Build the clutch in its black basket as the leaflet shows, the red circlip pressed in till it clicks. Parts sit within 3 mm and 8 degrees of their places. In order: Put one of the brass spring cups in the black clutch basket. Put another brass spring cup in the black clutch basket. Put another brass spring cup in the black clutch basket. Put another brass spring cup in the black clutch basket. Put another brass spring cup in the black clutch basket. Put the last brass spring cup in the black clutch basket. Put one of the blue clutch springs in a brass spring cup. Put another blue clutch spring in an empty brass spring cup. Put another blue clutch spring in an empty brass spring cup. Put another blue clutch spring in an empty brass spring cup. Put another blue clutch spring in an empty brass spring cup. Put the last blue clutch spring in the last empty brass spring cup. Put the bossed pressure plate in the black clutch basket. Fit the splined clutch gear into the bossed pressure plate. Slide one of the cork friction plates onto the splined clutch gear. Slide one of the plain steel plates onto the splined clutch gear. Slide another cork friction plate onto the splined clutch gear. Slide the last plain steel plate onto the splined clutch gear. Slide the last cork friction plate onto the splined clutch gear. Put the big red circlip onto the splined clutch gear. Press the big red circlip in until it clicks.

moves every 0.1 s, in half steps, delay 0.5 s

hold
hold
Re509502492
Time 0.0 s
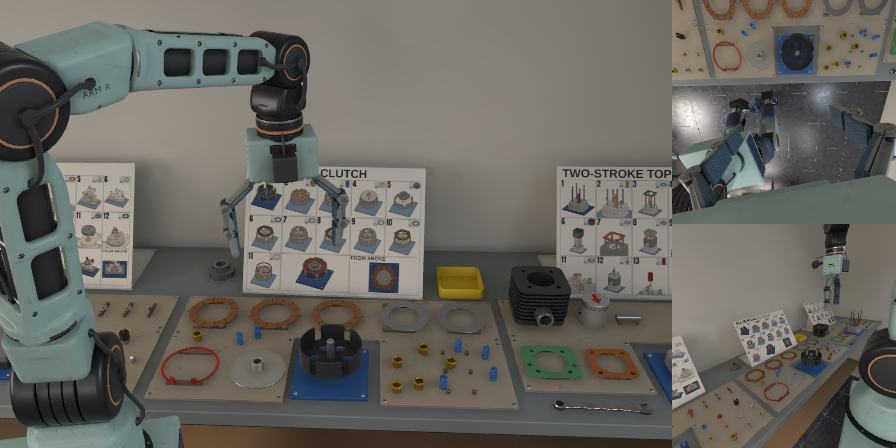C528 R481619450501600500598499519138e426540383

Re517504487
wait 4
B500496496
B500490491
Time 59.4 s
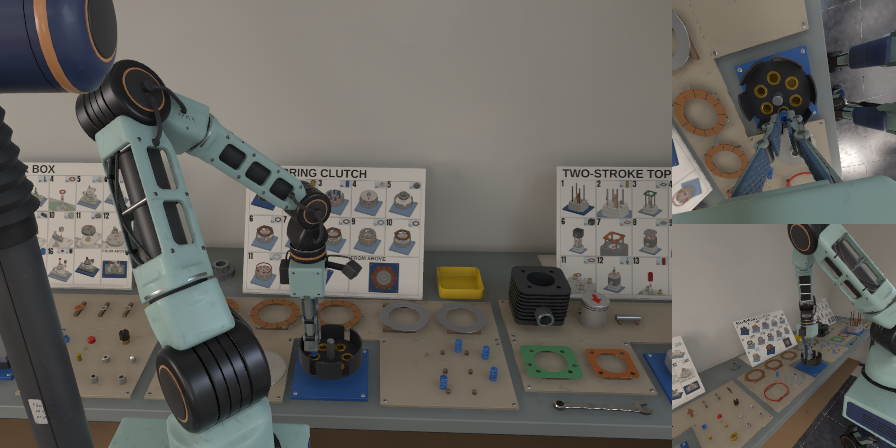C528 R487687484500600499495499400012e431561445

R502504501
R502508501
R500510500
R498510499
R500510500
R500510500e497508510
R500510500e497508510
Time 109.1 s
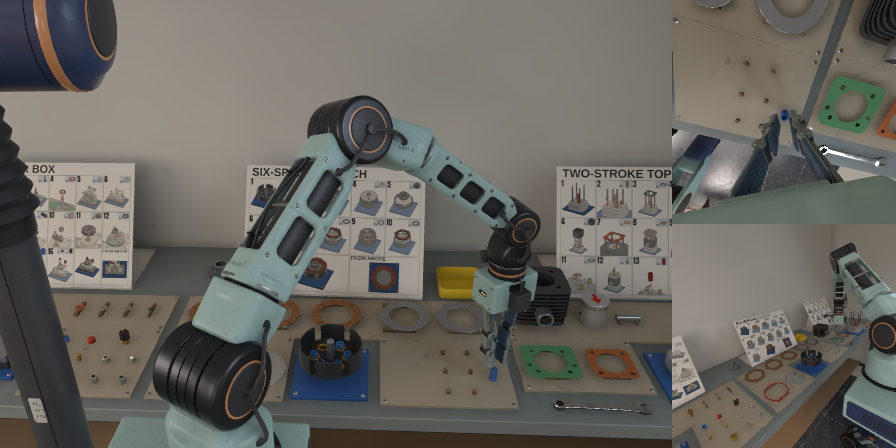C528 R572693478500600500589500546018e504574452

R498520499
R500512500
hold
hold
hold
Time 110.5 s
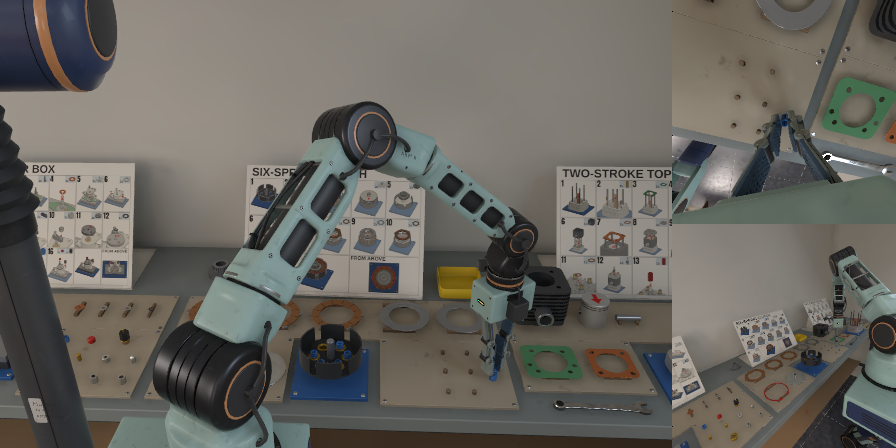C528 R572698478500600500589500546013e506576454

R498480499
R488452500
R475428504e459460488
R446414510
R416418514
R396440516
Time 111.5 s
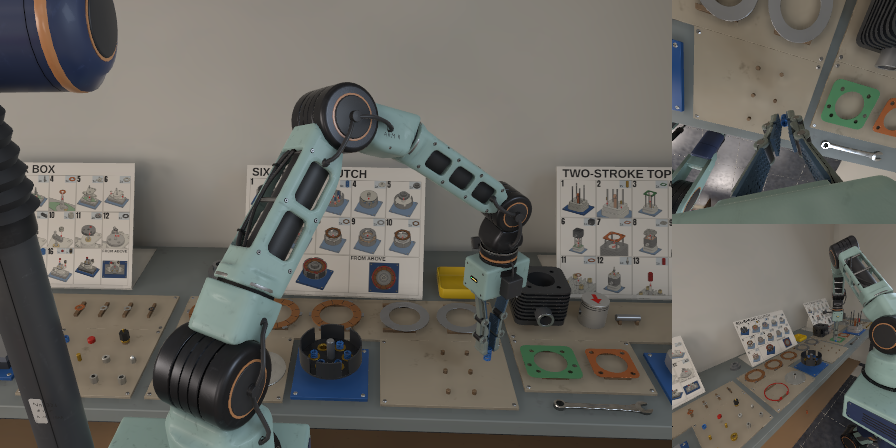C528 R566683479500600501589499546012e497567450

R379500518
R378500519
R381502519
R386502517
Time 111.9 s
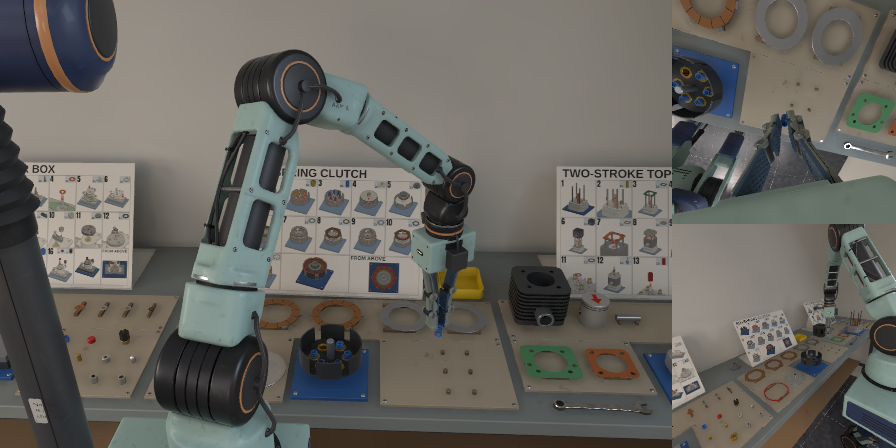C528 R539675484501600501589499546012e477554442

R396500516499500502500
R422500511
R452500507
R480508502
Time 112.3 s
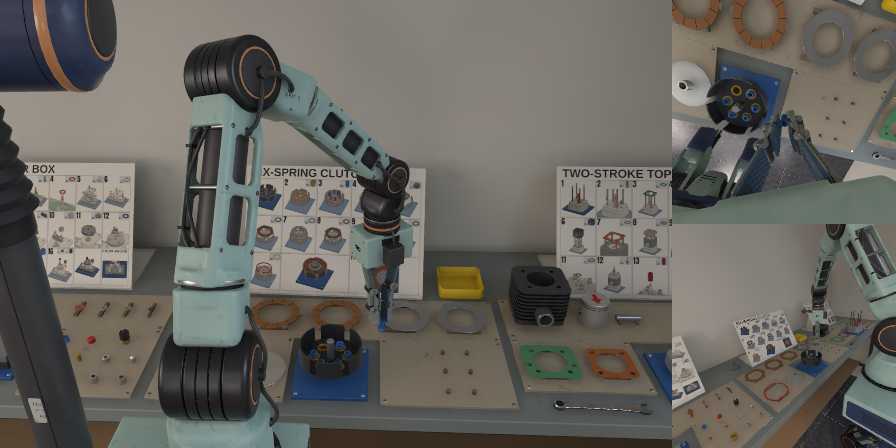C528 R516675488501600501589499546012e467550438

R495520501
R500542500
R500556500
R502548501
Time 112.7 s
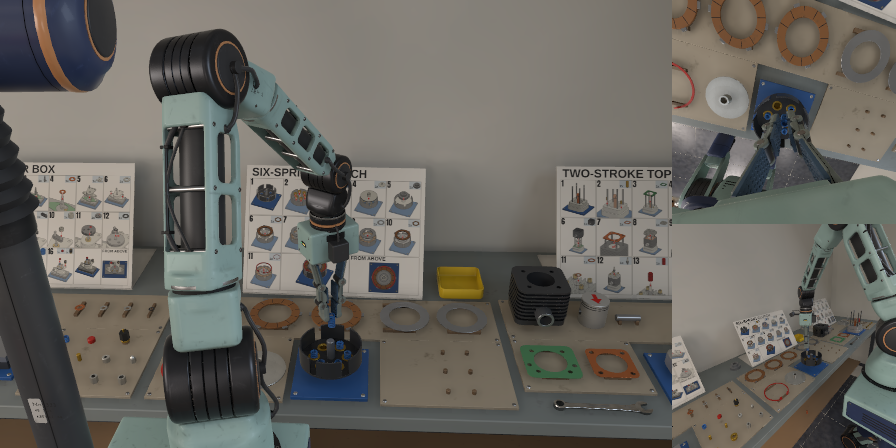C528 R493675492501600500589499546012e459548434

R502530501
R500514500
hold
hold
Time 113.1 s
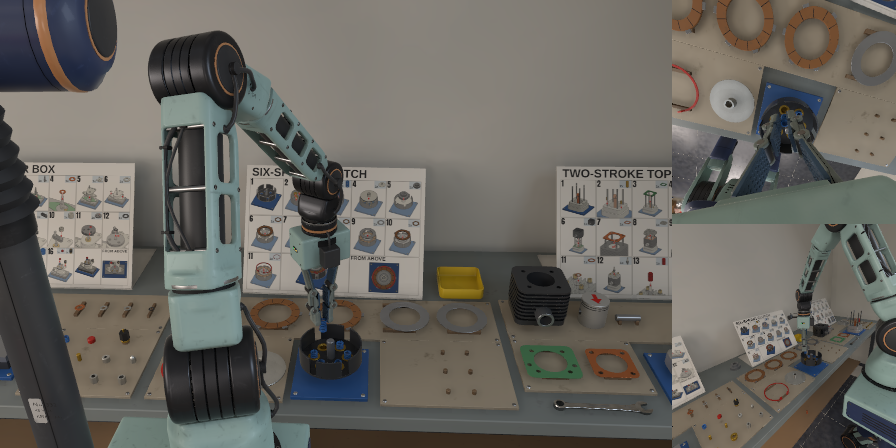C528 R492681492500600500589500546012e459551439

hold
hold
hold
hold
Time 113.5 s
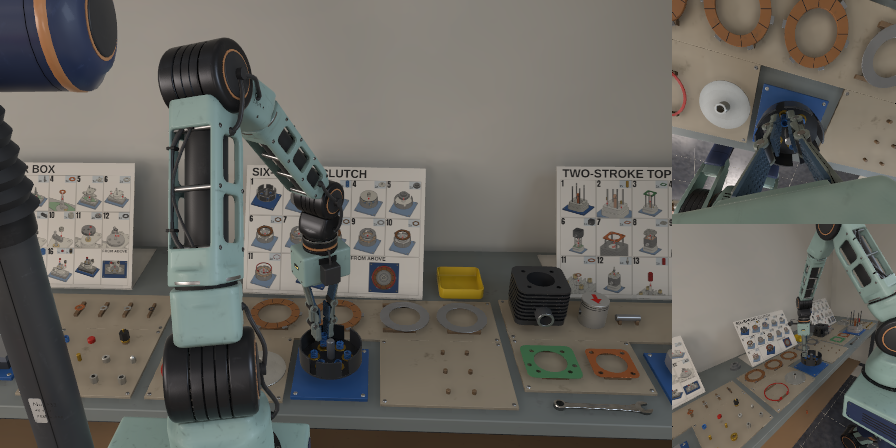C528 R492687492500600500589500546012e460552442

R499504502
R497508501e493506508
R500510500
R501510498
R500510500
R500512500
R500512500
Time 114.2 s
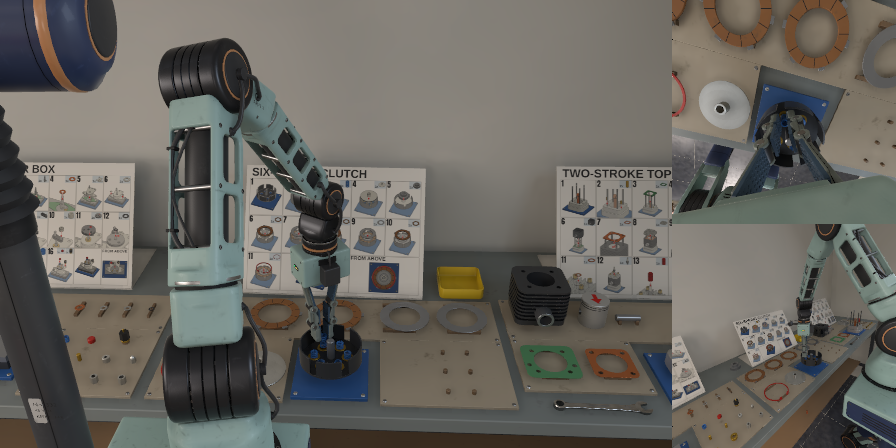C528 R492688492500600500589500546012e460552442

R500510500
R500506500
hold
hold
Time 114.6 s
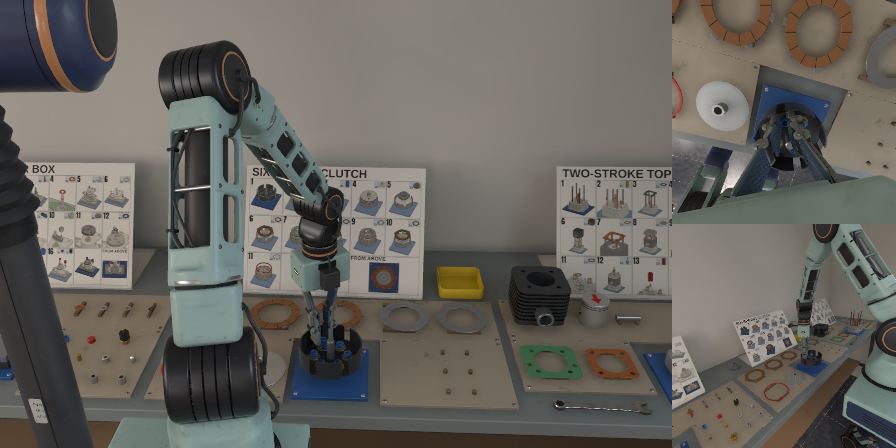C528 R491690492500600500589500546012e459553444

R500500500
hold
R500500500500500500510
R500500500500500500506
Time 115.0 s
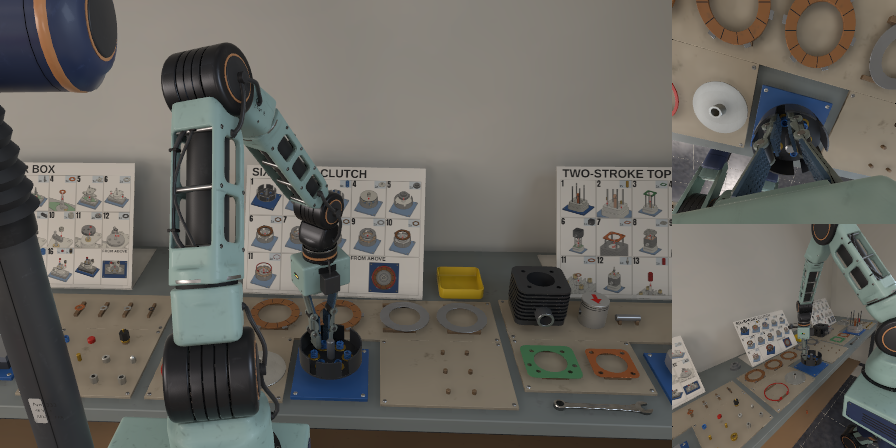C528 R492692492500600500589500546012e459554446

hold
hold
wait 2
R500490500
R500478500
